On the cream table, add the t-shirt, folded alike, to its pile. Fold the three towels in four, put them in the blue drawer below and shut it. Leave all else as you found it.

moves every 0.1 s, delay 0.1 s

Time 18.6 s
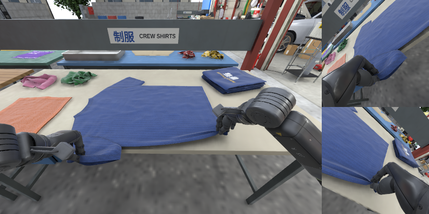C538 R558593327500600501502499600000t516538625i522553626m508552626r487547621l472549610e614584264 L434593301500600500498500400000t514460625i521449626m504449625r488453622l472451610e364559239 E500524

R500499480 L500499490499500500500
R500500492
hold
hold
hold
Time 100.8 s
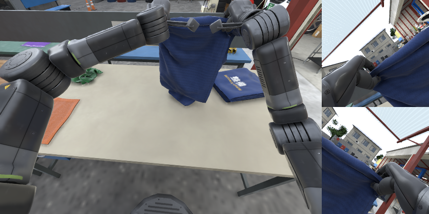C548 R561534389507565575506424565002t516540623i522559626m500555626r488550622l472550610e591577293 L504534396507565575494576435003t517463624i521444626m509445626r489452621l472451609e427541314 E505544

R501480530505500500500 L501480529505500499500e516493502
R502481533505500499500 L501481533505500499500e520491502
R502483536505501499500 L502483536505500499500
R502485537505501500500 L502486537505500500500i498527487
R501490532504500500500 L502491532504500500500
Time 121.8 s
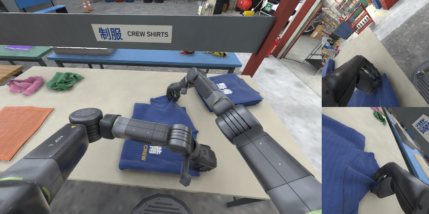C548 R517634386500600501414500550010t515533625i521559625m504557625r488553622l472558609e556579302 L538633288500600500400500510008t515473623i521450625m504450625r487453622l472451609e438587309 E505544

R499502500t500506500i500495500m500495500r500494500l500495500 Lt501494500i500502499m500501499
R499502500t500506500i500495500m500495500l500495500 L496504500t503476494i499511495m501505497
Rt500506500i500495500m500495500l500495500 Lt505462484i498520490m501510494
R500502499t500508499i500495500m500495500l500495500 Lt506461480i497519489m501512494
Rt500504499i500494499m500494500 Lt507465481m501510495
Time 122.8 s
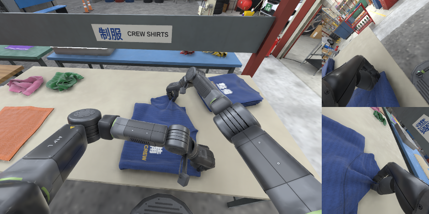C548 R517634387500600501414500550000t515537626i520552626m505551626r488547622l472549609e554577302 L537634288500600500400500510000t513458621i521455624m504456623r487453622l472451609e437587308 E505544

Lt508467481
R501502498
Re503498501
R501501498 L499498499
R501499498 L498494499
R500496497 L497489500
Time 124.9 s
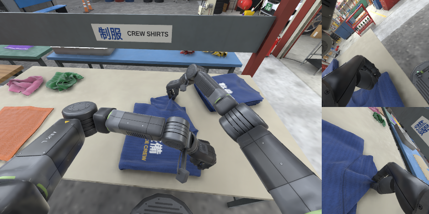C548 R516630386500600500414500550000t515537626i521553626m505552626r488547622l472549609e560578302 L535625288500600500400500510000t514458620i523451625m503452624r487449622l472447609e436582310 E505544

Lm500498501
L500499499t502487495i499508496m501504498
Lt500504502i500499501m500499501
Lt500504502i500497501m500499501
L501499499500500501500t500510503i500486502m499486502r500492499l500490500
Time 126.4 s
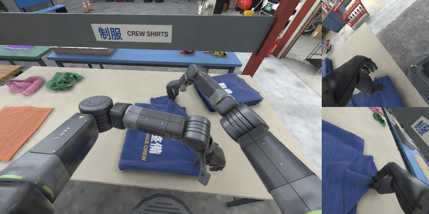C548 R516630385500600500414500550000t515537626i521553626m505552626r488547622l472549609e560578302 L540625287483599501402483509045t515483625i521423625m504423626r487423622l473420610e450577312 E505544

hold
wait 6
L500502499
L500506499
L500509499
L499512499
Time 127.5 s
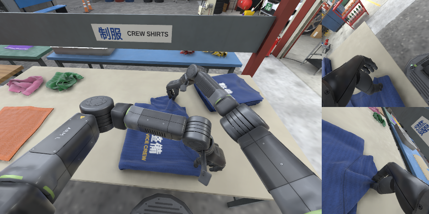C548 R516630385500600500414500550000t515537626i521553626m505552626r488547622l472549609e560578302 L540627287483598502402483510045t515483625i521423625m504423626r487423622l473420610e450578312 E505544

L499513499
L500512500
L500510500
L500507499
L499503499
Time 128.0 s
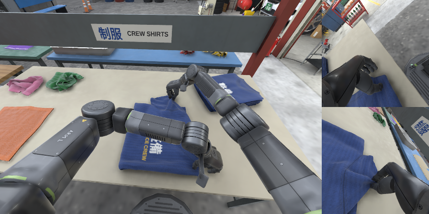C548 R516630385500600500414500550000t515537626i521553626m505552626r488547622l472549609e560578302 L540633287483599502402483510045t515483625i521424625m504423625r487423622l473420610e450581311 E505544

hold
hold
L497503499t500494500i500504501m500505500r500505500l500503500
L496503499
L495503500m500505500r500505500
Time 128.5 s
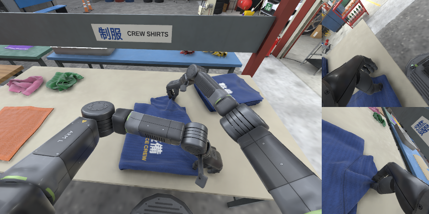C548 R516630385500600500414500550000t515537626i521553626m505552626r488547622l472549609e560578302 L540633287484599502402484510039t515480625i521425626m504427625r487426622l473423610e449581311 E505544

L494504500t500495500i500506500m500505500r500505500l500503500
L493504500t500495500i500507500m500505500r500505500l500503500
L493504500t500495500i500507500m500505500r500505500l500503500
L494504500t500494500i500506500m500505500r500505500l500504500
L494504500t500494500i500506500m500505500r500505500
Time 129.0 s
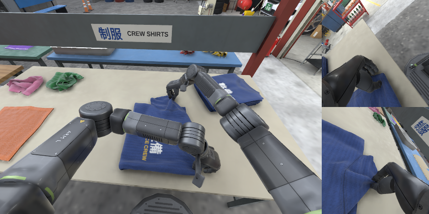C548 R516630385500600500414500550000t515537626i521553626m505552626r488547622l472549609e560578302 L538633287484599502402484510025t515474625i521434626m504434625r487434622l473427610e447582311 E505544

L494504500t500495500i500506500m500505500r500505500l500504500
L494504500t500495500i500506500m500505500r500505500l500505500
L495504500t500495500i500506500m500505500r500505500
L495504500t500495500i500506500m500505500r500505500l500506500
L494504500t500495500i500507500m500505500r500505500l500506500
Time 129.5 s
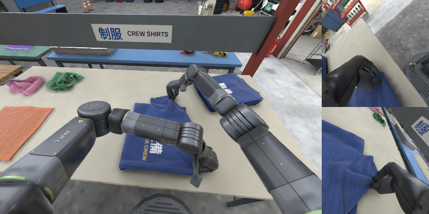C548 R516630385500600500414500550000t515537626i521553626m505552626r488547622l472549609e560578302 L536634287483598502402483510010t515467625i521442626m504442626r487441622l472434610e446581311 E505544

L494505500t500494500i500507500m500506500r500506500l500506500
L494505500t500495500i500508499m500506500r500506500l500506500
L494506500t501500500i500508498m500506500r500506500l500506500
Lm500507499r500506499l500506500
L496506500t501489497i499508497m501504498r500505499l500509499
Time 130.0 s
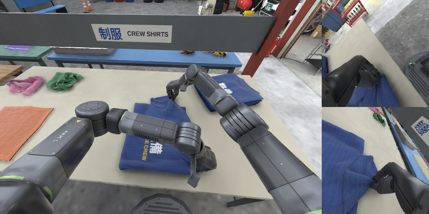C548 R516630386500600500414500550000t515537626i521553626m505552626r488547622l472549609e560578302 L535633288483599502402483510001t514465625i522449626m503449626r487449622l472443610e444581311 E505544

Lt504471488i498516493m501507495
Lt506457477i497523488m501510493
Lt508454473i498527486m501512493l501502500
hold
hold
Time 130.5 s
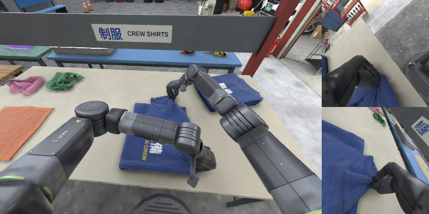C548 R516630386500600500414500550000t515537626i521553626m505552626r488547622l472549609e560578302 L535634288483598502402483510000t514462624i521449626m503450625r487452621l472451609e445581311 E505544

hold
Lt507455473i496528485m500513493
hold
hold
R500498499 L497501499500500499500m499514492
R499496499 L496497499t507454472
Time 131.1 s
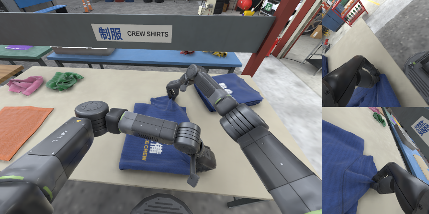C548 R516630385500600500414500550000t515537626i521553626m505552626r488547622l472549609e560578302 L535633288483599502402483510000t515462625i522449626m506449626r487452621l473451609e444581311 E505544

R498494499 L495490499500500498500
R497493499 L494484500
R498493498 L494480500500500497500
R498492498 L494479499499500497500e491489503
R498493498 L494479500
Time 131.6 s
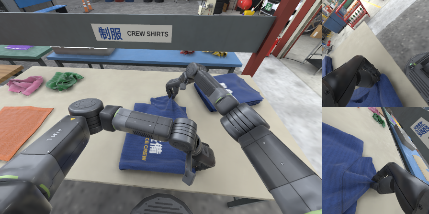C548 R515627385500600500414500550000t515537626i521553626m505552626r488547622l472549609e560577302 L532626288487599502401487510000t514460624i523449626m503449625r487452621l473451609e440578312 E505544

R497493498 L495480500500500498500
R498493498 L495480499500500498500
R498493499 L495480499500500498500
R498494499 L496483499500500498500
R498495498 L497488499
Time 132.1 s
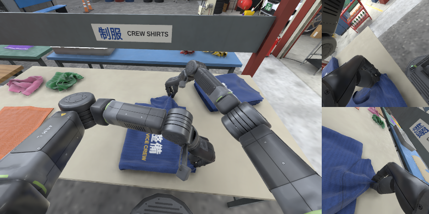C548 R514624385500600500414500551000t515537626i521553626m505552626r488548622l472549609e561576302 L530616288491600502401491510000t514460624i523449626m503449626r487452621l473451609e436573313 E505544

L498494499
hold
L500499500
hold
R500499499
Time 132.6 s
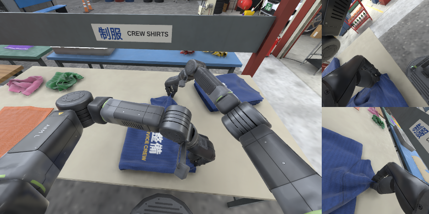C548 R514623385500600500414500550000t515537626i521553626m505552626r488548622l472549609e561576302 L529615288491600501401491510000t514460624i523449626m503449626r487452621l473451609e436573313 E505544

hold
L500499499500500499500
hold
hold
R499496499 L497493499
R498494498 L493486500
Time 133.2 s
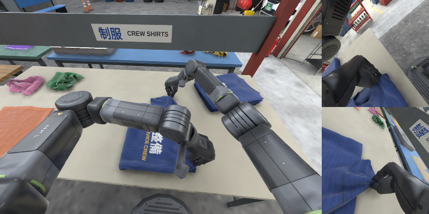C548 R514623385500600500414500550000t515537626i521553626m505552626r488548622l472549609e561576302 L529614288492600501401492510000t514460624i523449626m503449626r487452621l473451609e435572313 E505544

R497491498 L487479500500500499500
R496489498 L482474501499500498500
R495487498 L480472501499500498500
R494488498 L479473502500500498500
R494489498 L478475501500500498500
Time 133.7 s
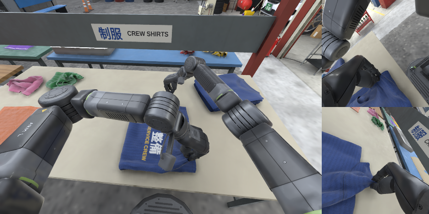C548 R512619385500600500414500550000t515537626i521553626m505552626r488548622l472549609e561575302 L522603289494600500401494510000t514460624i523449626m503449626r487452621l473451609e428568313 E505544

R493489498 L477477502500500498500
R493489498 L476478502
R492490499 L475479502499500499500
R491490499 L475481502
R491490499 L473482502500500499500e469490488
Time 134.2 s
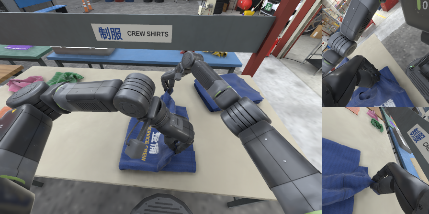C548 R508613385501600500414500550000t515537626i521553626m505552626r488548622l472549609e558572303 L508591291498600500401498510000t514460624i523449626m503449626r487452621l473451609e412562309 E505544

R490491499 L472483502500500499500
R490491499 L471484502500500499500
R491492499 L476488502500500499500
R494494499 L482491501
R497497499e498494501
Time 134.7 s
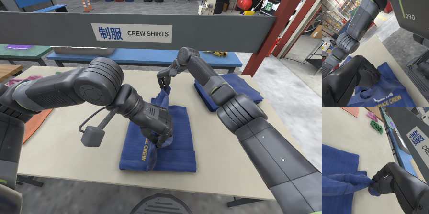C548 R503610385501600500414500550000t515537626i521553626m505552626r488548622l472549609e555569304 L495584292500600500400500510000t514460624i523449626m503449626r487452621l473451609e398559302 E505544

Re500495500 L498498499
L501499499
hold
hold
hold
hold
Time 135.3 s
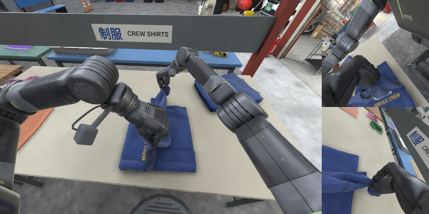C548 R503610385501600500414500551000t515537626i521553626m505552626r488548622l472549609e555568304 L494584292500600500400500510000t514460624i523449626m503449626r487452621l473451609e397558301 E505544

L502499498
L503499498
hold
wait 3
B500502500
B500509500
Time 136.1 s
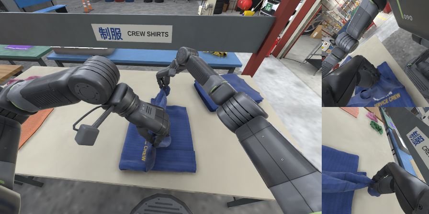C548 R503610385501600500414500550000t515537626i521553626m505552626r488548622l472549609e555568304 L494584292500600500400500510000t514460624i523449626m503449626r487452621l473451609e397558302 E505544

B500519500
B500529500
B500538500
B501546501
B501553500
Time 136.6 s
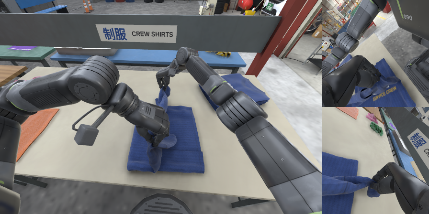C548 R502610385500600500414500550000t515537626i521553626m505552626r488548622l472549609e551568305 L494584292500600500400500510000t514460624i523449626m503449626r487452621l473451609e393558302 E505544

B500558500
B500561500
B500562501
B501561501
B501560500
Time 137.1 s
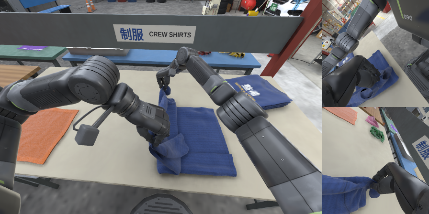C548 R503610385501600500414500550000t515537626i521553626m505552626r488548622l472549609e552568305 L495584292500600500400500510000t514460624i523449626m503449626r487452621l473451609e394558302 E505544

B500557500
B500552500
L502498498500500500500 B500546501
B500538500
B500529500
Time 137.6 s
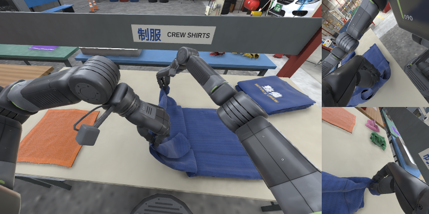C548 R504610385501600500414501550000t515537626i521553626m505552626r488548622l472549609e555568304 L495584292500600500400500510000t514460624i523449626m503449626r487452621l473451609e397558302 E505544

B501519500
R503498498500500501500 B500509500
hold
hold
hold
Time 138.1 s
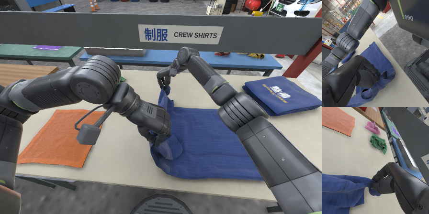C548 R504610385500600500414500550000t515537626i521553626m505552626r488548622l472549609e557569304 L495584292500600500400500510000t514460624i523449626m503449626r487452621l473451609e399558302 E505544

R498499499
hold
hold
hold
hold
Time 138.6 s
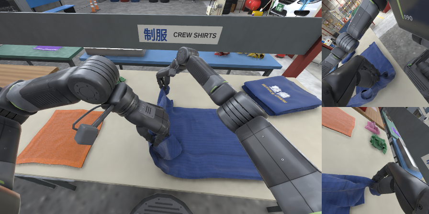C548 R503610385500600500414500550000t515537626i521553626m505552626r488548622l472549609e556568304 L494584292500600500400500510000t514460624i523449626m503449626r487452621l473451609e397559301 E505544

hold
hold
hold
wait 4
R499500499500501501500 L496503499
R498501499501502501500 L491507500500500499500
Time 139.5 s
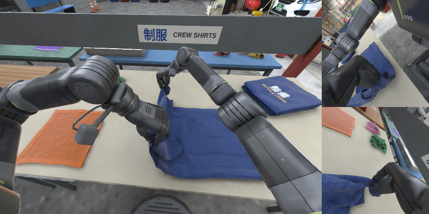C548 R503610385500600500414500551000t515537626i521553626m505552626r488548622l472549609e555568304 L494584292500600500400500510000t514460624i523449626m503449626r487452621l473451609e396559301 E505544

R496503500502504502500 L484511501500500498500
R495505500502505502500 L480515501500500498500
R494506500502506503500 L478517501500500498500
R494505501502506503500 L479518501500500497500
R495506501502506503500 L480518501
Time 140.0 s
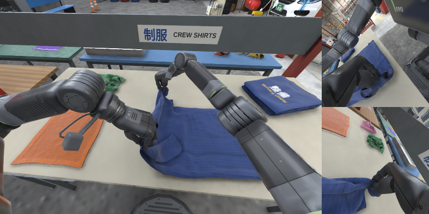C548 R500613386496600504419495558000t515537626i521553626m505552626r488548622l472549609e557573303 L484592294504600500401504510000t514460624i523449626m503449626r487452621l473451609e384564289 E505544

R495507500502505503500 L480518501499500498500
R495507500503505503500 L480518501499500498500
R494507501503506503500 L480518502500500498500
R494507501502506503500 L480518501500500498500
R494508501502506503500 L480519501500500498500
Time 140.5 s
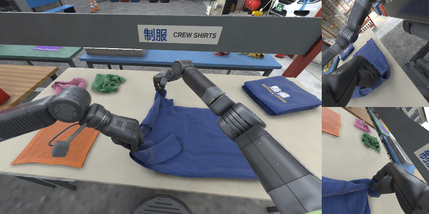C548 R496617387492599508426488566000t515537626i521553626m505552626r488548622l472549609e558578302 L473602295508600499401509510000t514460624i523449626m503449626r487452621l473451609e374566275 E505544

R494507501502505503500 L481520501500500497500
R494507501502504503500 L482519501500500497500
R494509501502503502500 L482519501500500498500
R494509501503503502500 L482520502500500498500
R494509502503503502500 L482521502500500497500
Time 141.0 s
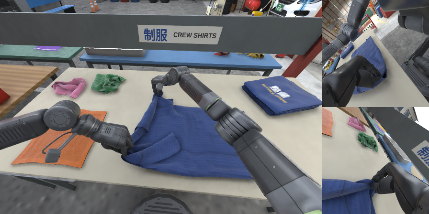C548 R493622389488598513431483570000t515538626i521553626m505552627r488548622l472549609e557582301 L463613296513599499401513510000t514460624i523449626m503449626r487452621l473451609e368565262 E505544

R494510501503503502500 L481521501
R494510501502503503500 L482521501500500498500
R494510502503503503500e497503499 L483521501500500497500m502515492
R494511502503504502500e497501500 L483521501499500497500
R494510502502504502500e496501500 L483521501500500498500
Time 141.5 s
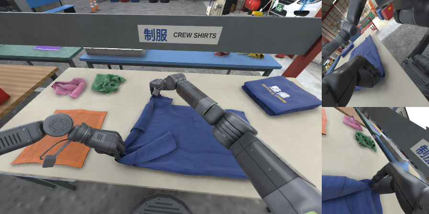C548 R489627390485597517435477573000t515538626i521553626m505552627r488548622l472549609e555585300 L455623297518598499402518510000t514460624i523449626m503449626r487452621l473451609e366563256 E505544

R495508501502503502500e495501500 L487517501500500498500
R497506501e496500500 L491512500
R499503500e498499500 L495506500
Re499500500
hold
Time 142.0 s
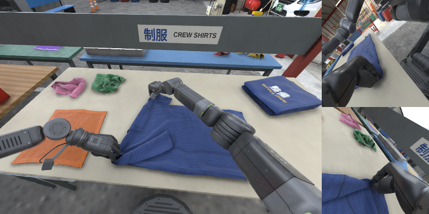C548 R487631391484597520438474574000t515538626i521553626m505552627r488548622l472549609e554585299 L450630298521598498403521510000t514460624i523449626m503449626r487452621l473451609e365562254 E505544

R501498499
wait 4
R501498500
hold
hold
R501499499
hold
R500499498t506543476i498477489m500488493r499502500l499503501 L500500499t506461478i496524488m502511494r500497501l499497501
R497499498499500500500t502518492i499497497m499505498r499512501l497515502 L497500499500500502500t503486493i498500499m501494499r500490501l496487503
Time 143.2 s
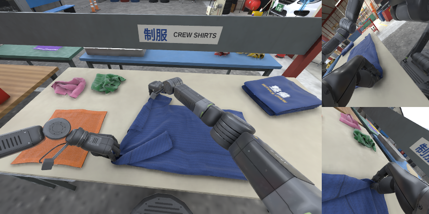C548 R487631391484597520438474574000t515538626i521553626m505553627r488548622l472549609e554584300 L449630298520598498403520510000t514460624i523449626m503449626r487452621l473451609e365562254 E505544

R494500497498500499500t500484500i500522501m500519500r499529501l498528501e491492503 L494500499500500505500t501517500i500478500m500481500r499473502l497473502
R490500496497500497500t501472499i500528499m501528499r500530500l501529500e486488504 L491500500501500507500t501531501i500471500m499470500r500469500l501468499
R488499496496500496500t500466499i500527498m501526499r501519499l502520499e483487503 L491500500501500508500t500535501i499472498m499473499r501473498
R487500495496500497500t500481499i500514498m500514499r501510498l501511498e483490503 L491499500501500508500t500520500i499485498m500485499r501487498l503490498
R488499495497500498500t500494500i500505500r501505499l502505498e486490502 L491498501500499506500t500506499i499495499m500496499r501496499l501496499
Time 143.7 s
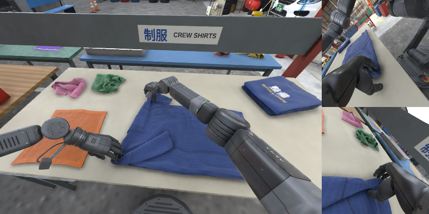C548 R482631389488598514437481576058t515510624i521583625m504583625r487580622l471582610e548580301 L445631298509600499401509510058t515490624i521418625m504416625r487416621l472416610e365561253 E505544

R488498494t500501500e488491501 L492498500500500504500m500501500
R486497494i500499500m500499500e489491501 L492499500t500499500
R486499494500500499500t500501500l500501500e488492501 L492499499500500502500
R485499494e487492501 L492500499500500502500
R485498494e487493501 L492499500
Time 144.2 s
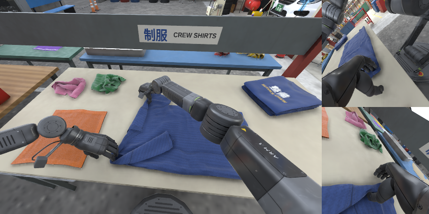C548 R475632387490599513437484576057t515511624i521583625m504583625r488583622l472586609e542576302 L440631299504600499401504510058t515490624i521417625m504417625r488416621l472414609e364559252 E505544

R485498494499500500500 L493499500501500502500
R486498493 L494499500
R488498494 L495498500500500502500
R490499494500500499500 L495499500
R491499494 L496499500500500502500
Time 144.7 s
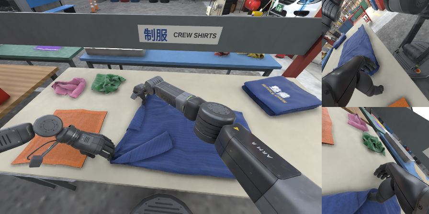C548 R468632384490599512437485576057t515511624i521583625m504583625r488583622l472586609e536574301 L436631299502600500400502510057t515489624i521417625m504417625r488416621l472414609e364558250 E505544

R493499494
R497498495499501500500 L499498499
R499498495 L500497499500499501500
R500495495500501500500 L501496499
R501494495500502500500 L502494500501498500500
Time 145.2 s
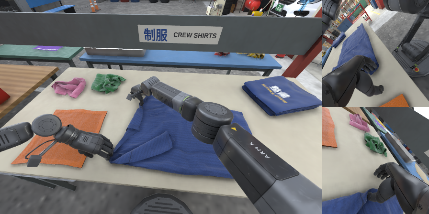C548 R465631382491599511438486577057t515511624i521583625m504583625r488583622l472586609e536574301 L435630299500600500400500509057t515489624i521417625m504417625r488416621l472414609e364558250 E505544

R501491495500502500500 L501492500501498500500
R500489495500502500500 L501490500500498500500
R501486496500502500500 L501488501500498500500
R501485496500502500500 L502486501500498500500
R501483496500502500500 L502484501500498500500
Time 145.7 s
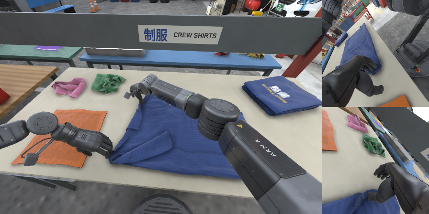C548 R465626381492599511441486579057t515511624i521583625m504583625r488583622l472586609e541571303 L435626300500600500400500505057t515489624i521417625m504417625r488416621l472414609e364556249 E505544

R501483496500502500500 L503483501500498500500
R501481496 L503482501500498500500
R500480496500502500500 L503482502500498500500
R500482497 L503483502
R501486498 L502486500500499501500
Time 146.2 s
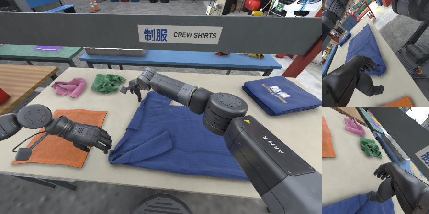C548 R465617379492599512443486581057t515511624i521583625m504583625r488583622l472586609e543567304 L436617301500600500400500502057t515489624i521417625m504417625r488416621l472414609e363554248 E505544

R501491498500501501500 L502491500
L502495500500499500500
R501497499500500500500
hold
hold
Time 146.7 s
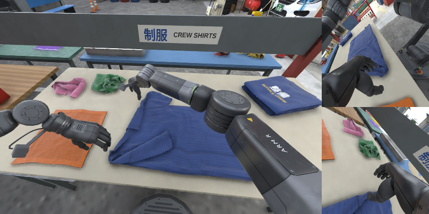C548 R465615379492599511444486582057t515511624i521583625m504583625r488583622l472586609e544566304 L437615302500600500400500501057t515489624i521417625m504417625r488416621l472414609e363554248 E505544

R508497497500501500500e508496502 L503500502500501501500
R518496494500503500500e520494504 L507499506
R530494492499505500500 L512499511500502502500
R536493491498506499500 L514499514
R540493490498506499500 L516500515501502502500
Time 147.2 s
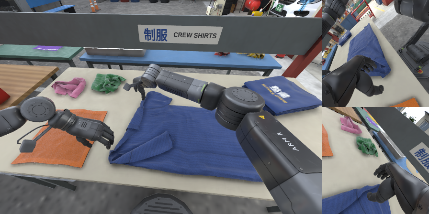C548 R475613376493599511449487585057t515511624i521583625m504583625r488583622l472586609e556564305 L440615306498600500400498503057t515489624i521417625m504417625r488416621l472414609e365559254 E505544

R540493489498506499500 L515501515501502502500
R539494490498506499500 L515501515500502503500e510511526
R539494490498506499500 L515501516500502503500
R540495491498506499500e533494494 L516501517501503502500
R540496491498507499500e531494493 L516502516501502502500
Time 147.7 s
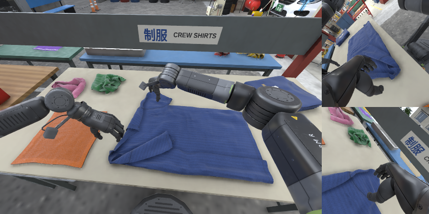C548 R495610371496600509459490591057t515511624i521583625m504583625r488583622l472586609e575562303 L448616314494600500400494507057t515489624i521417625m504417625r488416621l472414609e370566267 E505544

R541497491498507499500e531496491 L516502516500502502500
R540498491498506499500e530498490 L516502516500502502500
R540499492498507499500e529498489 L516503517501502502500
R540499492498508500500e528498488 L517503519501501503500
R540500492498508500500e527498487 L519504521501500503500
